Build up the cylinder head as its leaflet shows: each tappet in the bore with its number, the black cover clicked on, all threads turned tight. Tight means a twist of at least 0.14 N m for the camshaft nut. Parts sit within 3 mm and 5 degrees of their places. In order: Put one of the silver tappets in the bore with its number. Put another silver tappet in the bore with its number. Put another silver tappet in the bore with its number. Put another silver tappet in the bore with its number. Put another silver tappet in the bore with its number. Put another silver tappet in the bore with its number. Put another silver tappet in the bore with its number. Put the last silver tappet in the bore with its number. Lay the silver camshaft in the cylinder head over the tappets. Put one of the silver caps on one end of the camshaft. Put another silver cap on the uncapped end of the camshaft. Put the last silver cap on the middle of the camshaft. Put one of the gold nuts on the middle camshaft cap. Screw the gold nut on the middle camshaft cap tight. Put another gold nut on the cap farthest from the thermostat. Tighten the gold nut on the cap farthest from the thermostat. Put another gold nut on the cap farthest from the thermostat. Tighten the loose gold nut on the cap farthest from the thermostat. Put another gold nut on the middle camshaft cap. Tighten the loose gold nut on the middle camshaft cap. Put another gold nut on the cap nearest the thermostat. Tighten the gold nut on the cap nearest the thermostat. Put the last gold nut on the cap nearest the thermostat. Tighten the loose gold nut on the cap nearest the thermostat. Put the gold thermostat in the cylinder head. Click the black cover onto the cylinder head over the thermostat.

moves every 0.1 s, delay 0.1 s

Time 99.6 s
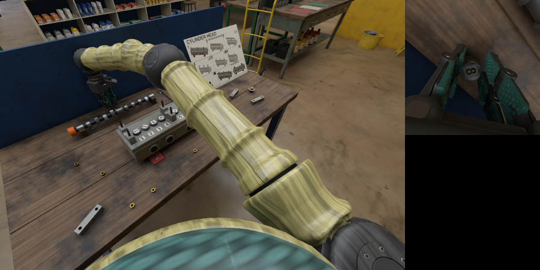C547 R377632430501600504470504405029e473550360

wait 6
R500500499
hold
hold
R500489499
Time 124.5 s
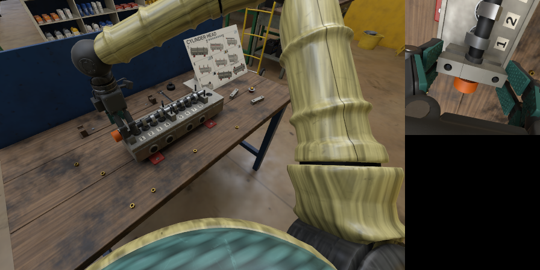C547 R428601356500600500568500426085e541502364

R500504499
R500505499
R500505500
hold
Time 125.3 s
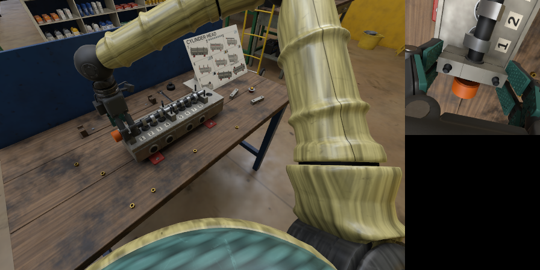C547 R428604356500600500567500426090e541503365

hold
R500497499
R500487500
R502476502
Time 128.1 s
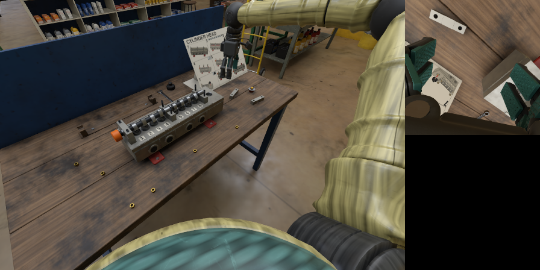C547 R531599451499600499459499409100e606520358

R522544521501507499500e498520510
R512545512501504500500e498518509
R504537505e498514507
R500527501e499511505
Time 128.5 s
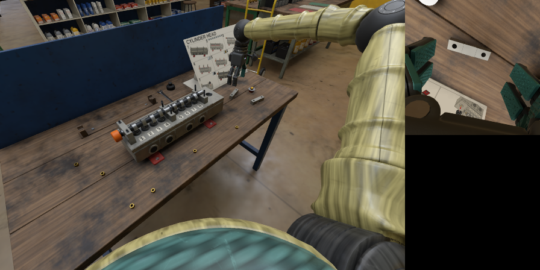C547 R542616460500600499448499414100e605529362

R498514500
hold
hold
hold
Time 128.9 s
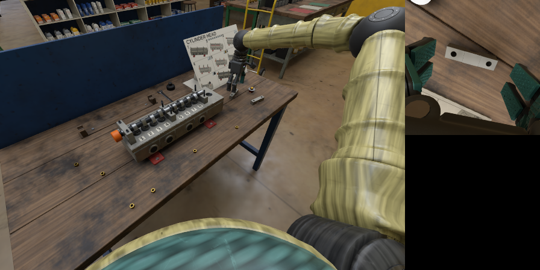C547 R542624461500600500448500415100e605532363

hold
hold
R499499499
hold
R499499499
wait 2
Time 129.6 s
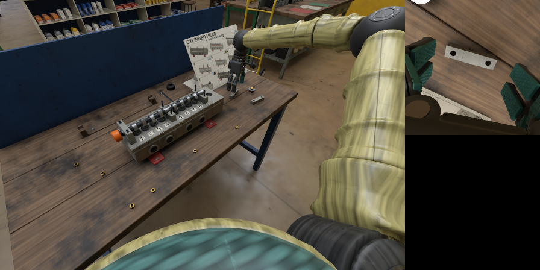C547 R542624461500600500448500415100e605532363

R499507500
R499515500
R500522501
R500523501
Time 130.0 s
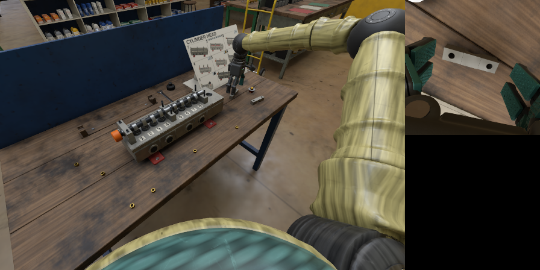C547 R542628461500600500448500415100e604533364

R500519500
R499512500e499507503
R499506499e500505502
Re500503501
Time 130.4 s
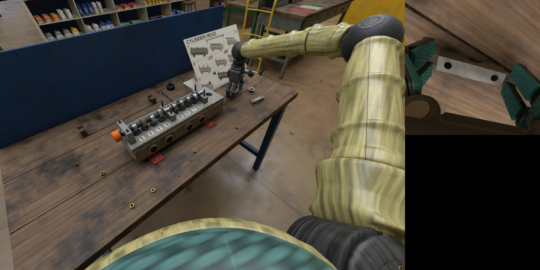C547 R542636462500600500448500415100e603536366

R500499500
R500499500500500500479
hold
hold
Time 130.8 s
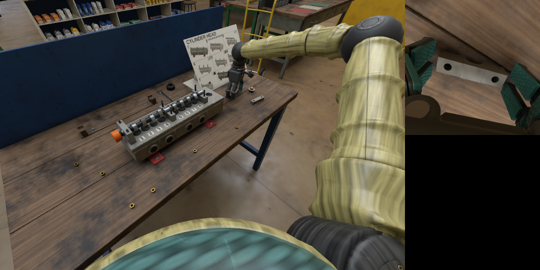C547 R542636462500600500448500415087e603536366

hold
hold
hold
R499489499
R498478498500499500500
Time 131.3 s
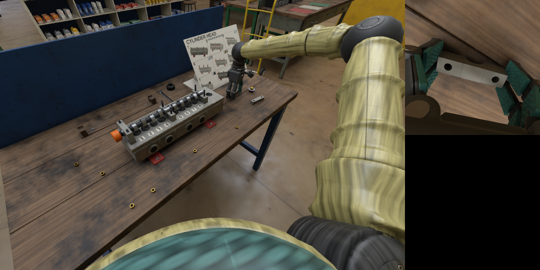C547 R542636461500600500448500415085e603536366

R491467491500494500500
R483461484500488499500e505485492
R473458475500480499500
R466460468499474500500
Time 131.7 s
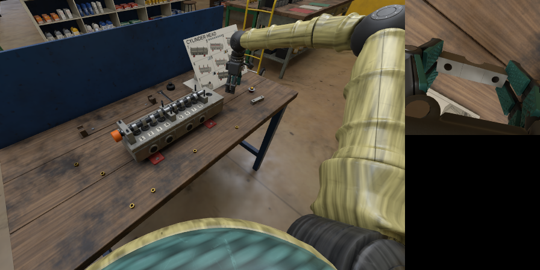C547 R537622457500600501460501409085e605531363

R461461464499471500500
R460464463499470500500e499485494
R459466462500469499500e498487495
R459468462500469500500e495487496
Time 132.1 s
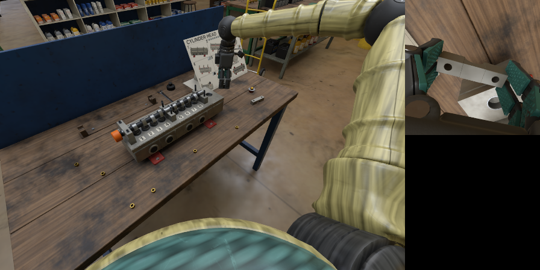C547 R519604440500600501508501400085e605521359

R457468461499469500500e492486497
R458469460499469500500e489487499
R459475462499470500500e488488500
R464484466499472500500e487491502
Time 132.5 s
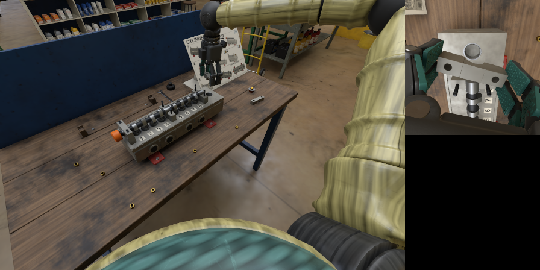C547 R503592425500600501548501412085e603516358

R475501477499481500500e491499504
R487514489499491500500e495506506
R495513497e498505504
R499505499500499501500
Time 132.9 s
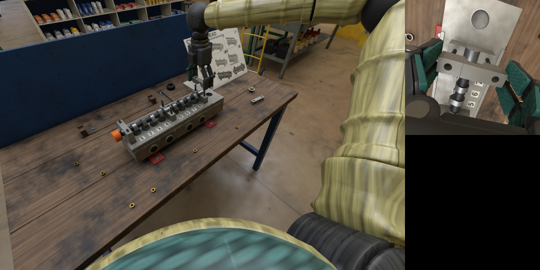C547 R494593416500600500567500426085e599515359

hold
hold
hold
R499502501
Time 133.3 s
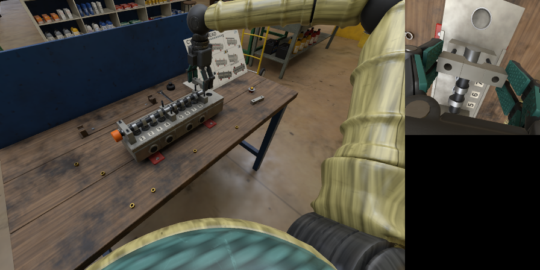C547 R494594416499600500567501426085e599516359

R499503500
R498504500
R499505500
R500505500
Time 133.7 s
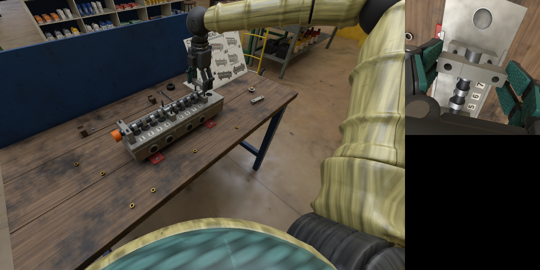C547 R493595417500600500567500426085e598516360

R500505499
R499505499
R499505499
R500504500
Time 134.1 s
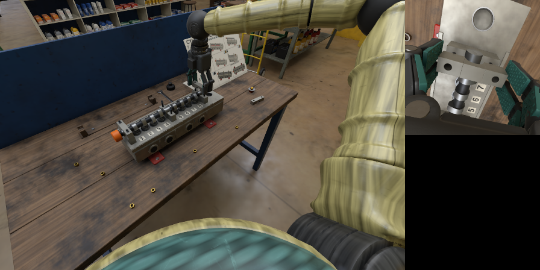C547 R493598416500600500567500426085e598517360

R500504500
R500505500
R499505499
R499505499
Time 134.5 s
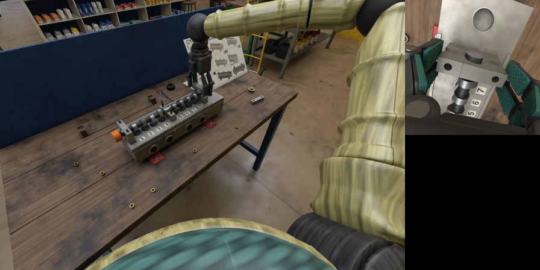C547 R494600417500600500567500426085e598517361

R499505499
R500505500
R500505500
hold
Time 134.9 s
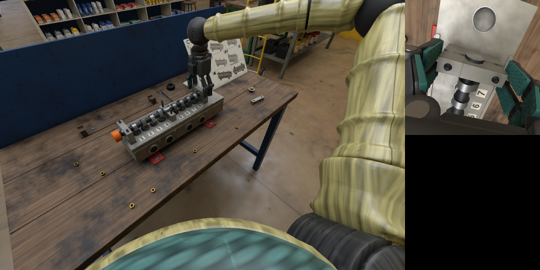C547 R493603417499600500567501426085e598518361

hold
hold
R500500499500500499511
hold
R499499500500500500500
